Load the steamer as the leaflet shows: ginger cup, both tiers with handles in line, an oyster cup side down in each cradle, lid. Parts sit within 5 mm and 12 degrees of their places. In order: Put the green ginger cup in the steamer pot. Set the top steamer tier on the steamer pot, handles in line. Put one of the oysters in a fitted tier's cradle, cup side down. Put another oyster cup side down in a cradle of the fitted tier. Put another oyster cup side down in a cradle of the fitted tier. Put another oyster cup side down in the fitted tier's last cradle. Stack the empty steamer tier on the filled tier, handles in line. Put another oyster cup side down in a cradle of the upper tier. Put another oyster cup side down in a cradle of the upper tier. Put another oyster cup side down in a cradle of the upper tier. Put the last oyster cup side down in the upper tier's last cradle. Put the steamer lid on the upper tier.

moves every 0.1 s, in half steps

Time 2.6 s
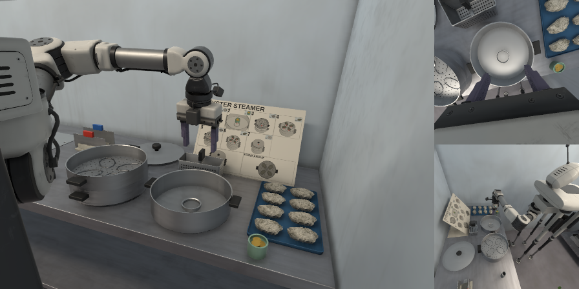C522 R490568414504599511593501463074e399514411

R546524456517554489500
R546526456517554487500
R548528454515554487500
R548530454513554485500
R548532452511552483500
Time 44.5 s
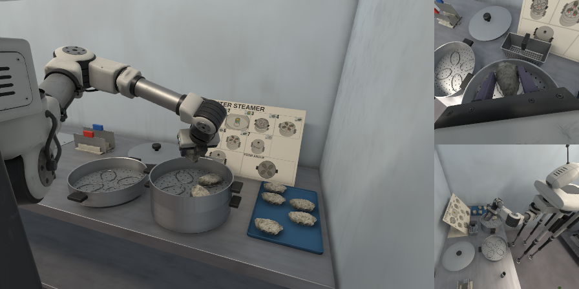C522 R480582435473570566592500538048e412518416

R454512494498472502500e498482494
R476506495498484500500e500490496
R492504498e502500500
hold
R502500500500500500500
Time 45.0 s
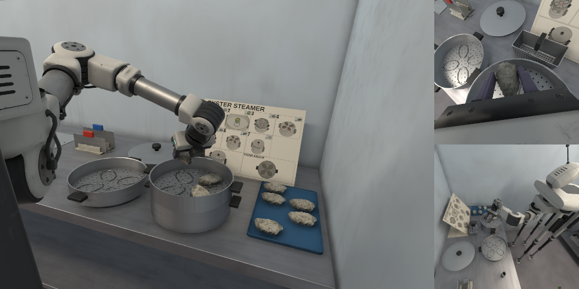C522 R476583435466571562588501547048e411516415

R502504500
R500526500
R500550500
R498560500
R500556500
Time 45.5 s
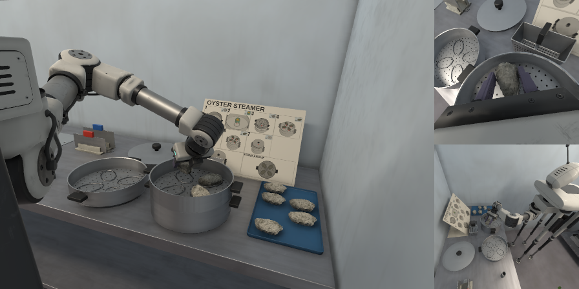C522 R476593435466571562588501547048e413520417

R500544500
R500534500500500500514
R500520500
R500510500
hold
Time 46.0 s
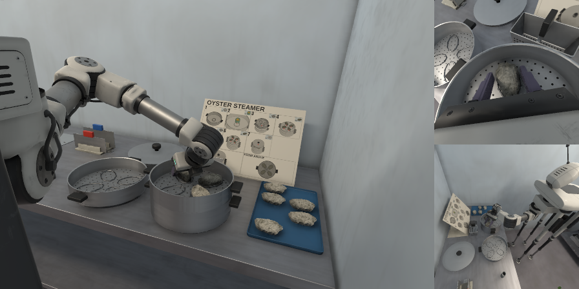C522 R476599435466571562588501547062e415524418

hold
hold
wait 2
R500476500
R502450500
R516426497496496498500
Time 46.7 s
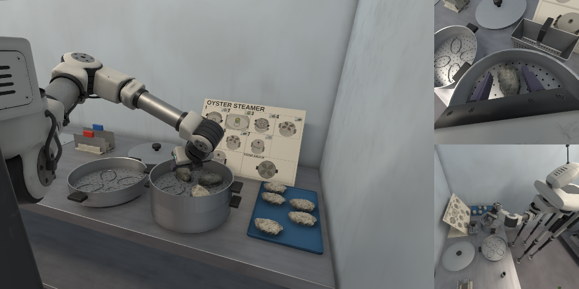C522 R476593435466571562588501547062e414522417

R534422496492492494500
R562442495485484489500
R584472494479478487500e570482499
R597492491477474485500e584494502
R601496489477474481500e580506502
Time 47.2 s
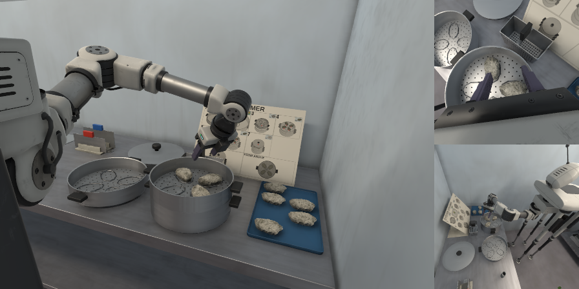C522 R495582433465583544579501562062e425517417

R601500489477474479500e574530506
R601504491479474479500e572520500
R600510493481474479500e570510493
R600512493483476477500e571512491
R600518493483476477500
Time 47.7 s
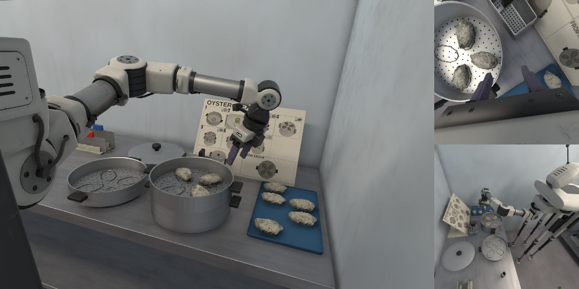C522 R518584431473594522564500577062e444522416

R602526493483476475500
R602540493483476475500
R598552493485476473500
R594562495489476475500
R584564496491478478500
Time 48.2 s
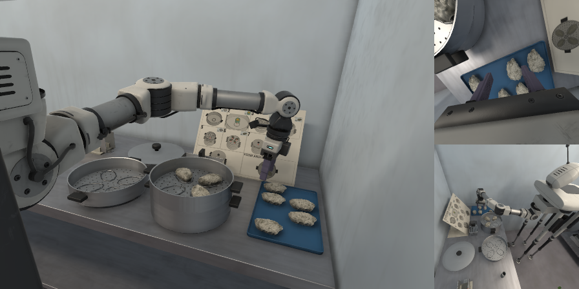C522 R546596429492600504544500590062e460533414

R566554497493484482500
R546538498497490486500
R524520499498494492500
R510508500
hold
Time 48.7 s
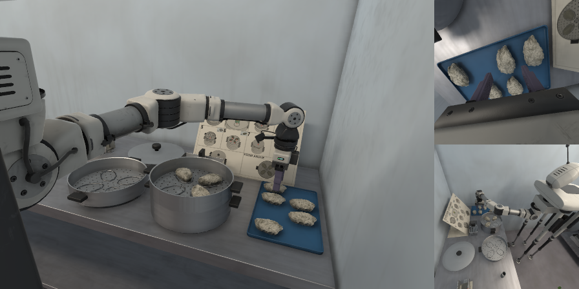C522 R554603429500600500537500593062e466540412

hold
R498520500
R498542498500502500500
R498558498
R500556500
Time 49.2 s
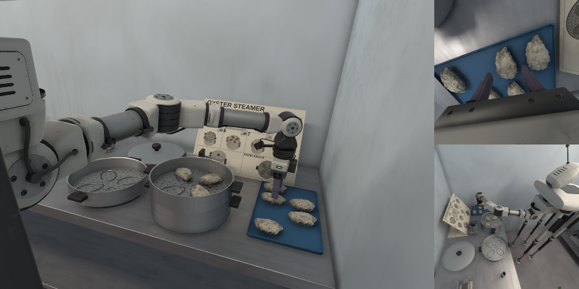C522 R554611429500600500538500592062e466543412

R500548500
R500534500500500500460
R500520500500500500460
R500510500502500500460
hold
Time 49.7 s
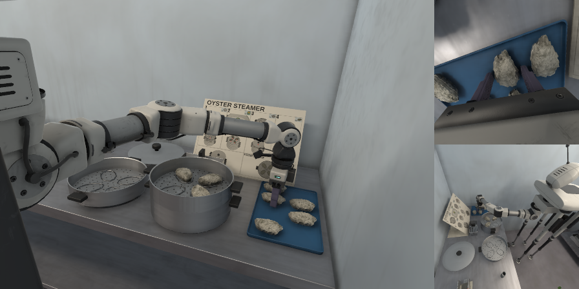C522 R554618428500600501538500592053e467547411

R500502500500500500460
R500500502500500500460
R500500500500500500490
R500500500500500500490
R500500500500500500490
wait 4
R496474500500504500500
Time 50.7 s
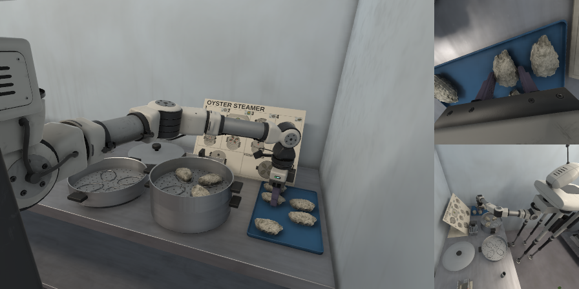C522 R554618429500600501538500592048e467547411

R488446497500508500500
R464418492500526500500
R441406485498544500500
R425402482498556500500
R421408482498560502500
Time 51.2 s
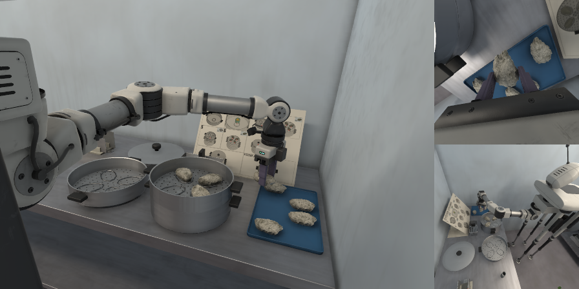C522 R541596426501600501566499575048e454537416

R419424480498562502500
R419438480500564502500e419476514
R417456480500564502500
R417468482498562502500
R417478482498562502500
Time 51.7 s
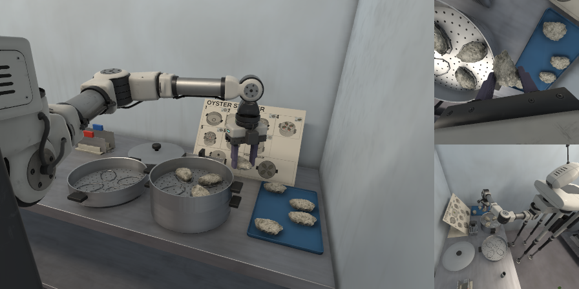C522 R521583421501600500595499530048e433530420

R419486480498562502500
R419492480500562502500
R419498482500562502500
R419498482500562502500
R419500482498562502500e422520490
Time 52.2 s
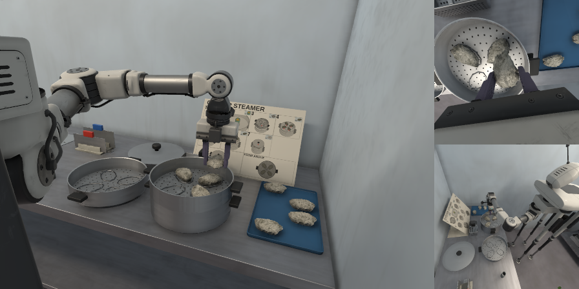C522 R500582416500600501597500476048e413531419

R419500482498562502500
R419502482498562500500
R417502482500562500500
R419504480500562502500
R425510482500558502500
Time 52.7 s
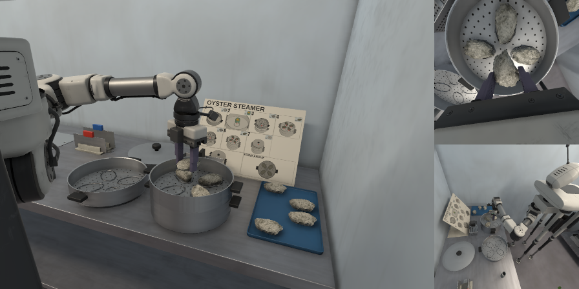C522 R479583411500600500570500429048e392536414

R433516485498552502500
R445516487498540500500
R460512492500530500500
R480506495
R494502498500506502500
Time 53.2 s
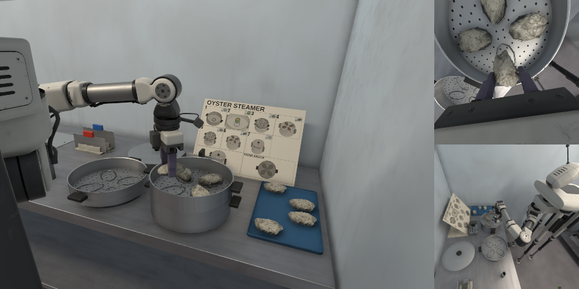C522 R469585409501600500549500413048e380540408

hold
hold
R500524502e496520500
R500548502e496534500
R500560502
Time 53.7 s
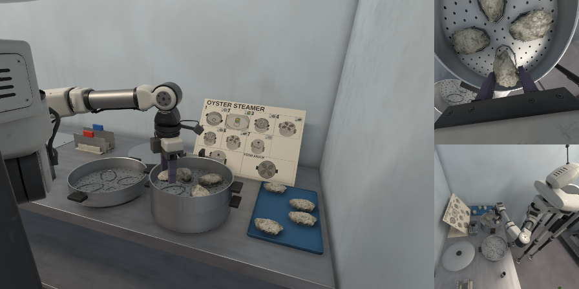C522 R469592409500600499548499412048e380544408

R500554502
R500544500
R500532500500500500514
R500518500
R500508500
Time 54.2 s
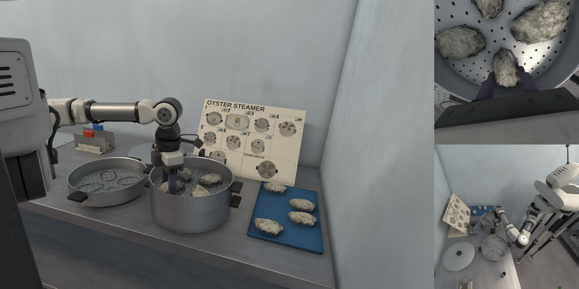C522 R469600409500600499548499412048e380548408

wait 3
R500500500
hold
hold
R500474500
R498446502
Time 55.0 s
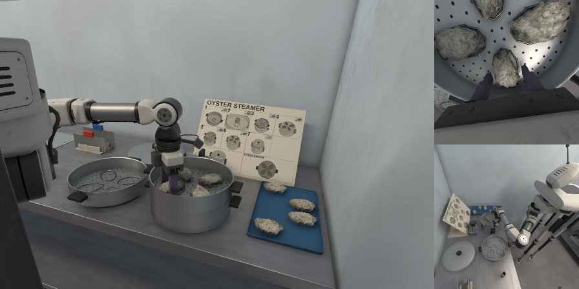C522 R469600409500600499548499412062e380548408

R482422507502494496500
R461420514504486494500
R431442525506476490500e425490446
R408472532506468490468e407516427
R394494537509464488500e400526411
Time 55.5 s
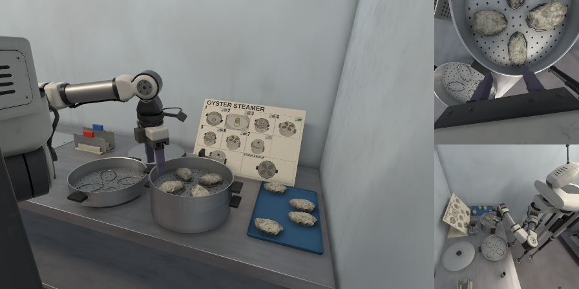C522 R456584414506600504561500421062e366543398

R394502539511462489500
R392508541513462489500
R392514541512462491500
R392520541512464493500
R392522541512464493500e453542402
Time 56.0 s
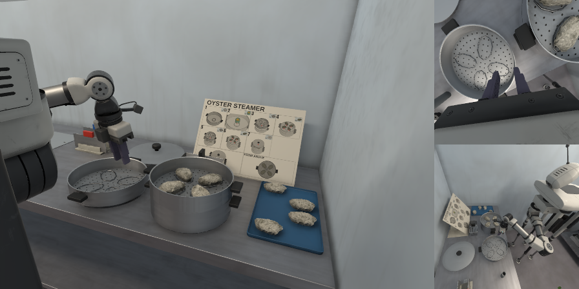C522 R430586424512598517583500445030e346551373

R390524541514464493500e463544402
R390526539514462495500e472538411
R390528539516462497500e480536417
R390528539516462497500
R392526539516464497500
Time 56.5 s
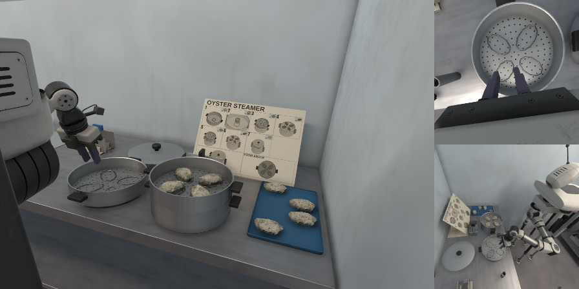C522 R402593434509594533597500475030e339561350

R400524535514466499500
R419520528512474501500
R441514521508482500500
R469508511504490500500
hold
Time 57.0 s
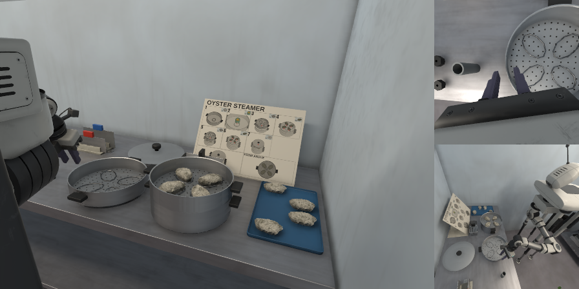C522 R383597440502591542600500495030e339566341

hold
hold
hold
hold
R500522506
R499546512
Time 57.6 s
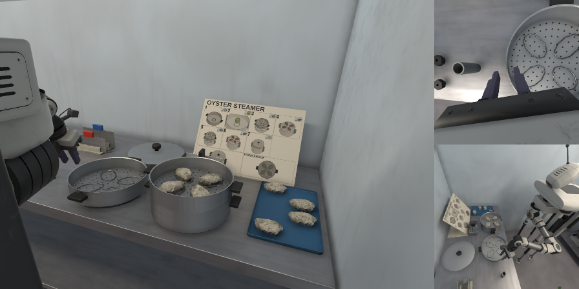C522 R384597440501591542600500496030e339567341

R501562512
R502560510500498500500
R500552504
R500540502500500500470
R500524500
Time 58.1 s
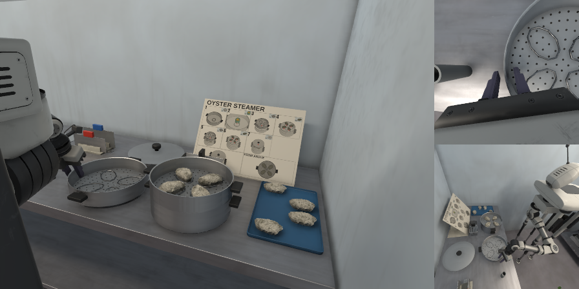C522 R384612443501591542600500497030e341573340

R500510500
hold
hold
hold
hold
hold
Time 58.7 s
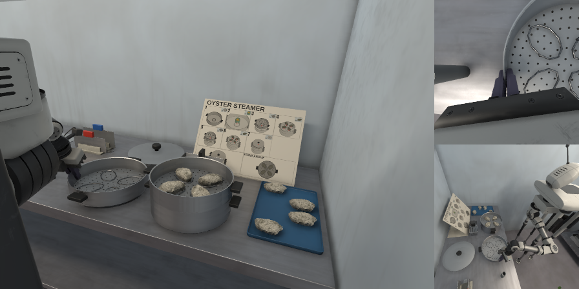C522 R384613443502591542600500496005e341574340

R500478500
R500452500
R504422500
R506406500
R508392500502502496500e493458520
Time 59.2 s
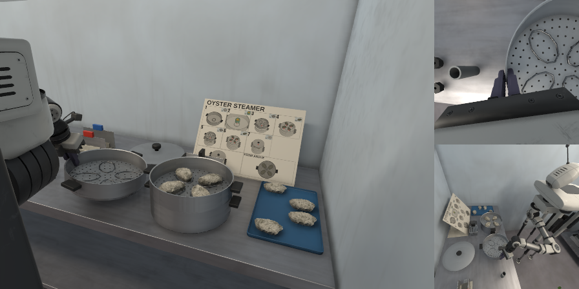C522 R384598443500591542600502496007e339566343

R514390501502506494500e495454522
R528394503500512496500e496450532
R546404504500516496500
R568422505500526496500
R582440506500534496500
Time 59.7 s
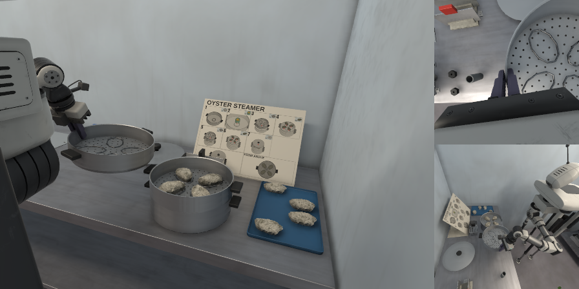C522 R395575444508591542598501480007e339554352

R592462507500538496500
R598480507500540496500
R600492505498540498500
R598498505498540498500
R596500505498540496500
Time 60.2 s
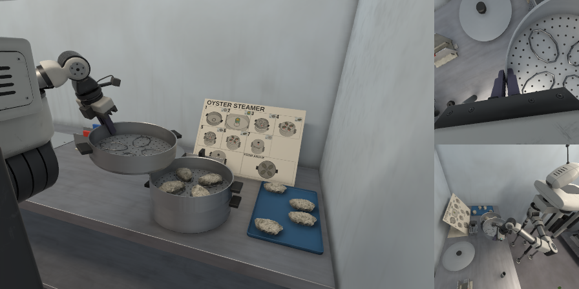C522 R419571445521591537585502447006e344550367

R596502505498540496500
R596502503498540496500
R596502503498540496500
R596502503498540496500
R596502503498540498500
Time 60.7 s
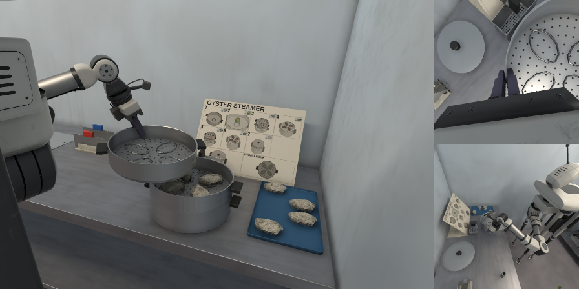C522 R443572447533590527560501420006e353550383

R594502503498540498500
R594502503496540498500e561508567
R594502503496540498500e565510565
R594502503496540498500e563504559
R594504501496540498500e565496555
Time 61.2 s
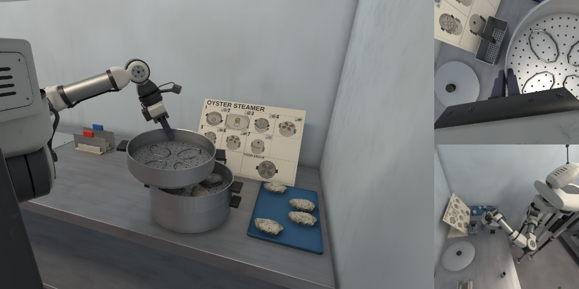C522 R467574448540591513528501404006e368551399

R592504501496538498500e571500554
R586510500498536498500
R578512502498534498500
R560514501496526500500
R544510500496518500500
